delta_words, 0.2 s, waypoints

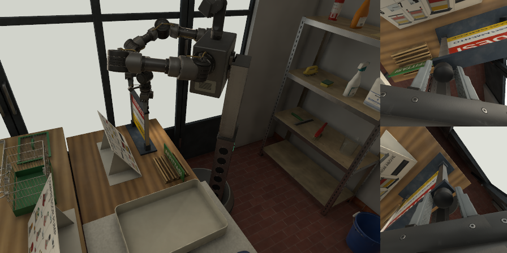R -350 814 1564, 0 100 0, 2 0 100, 43. L -208 815 1291, 0 100 0, 4 0 100, 43. Base. Camera 1165, 4 59 81, 100 -7 0

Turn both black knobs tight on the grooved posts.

R right 0 ccw 32 L right 0 ccw 32 B500500500
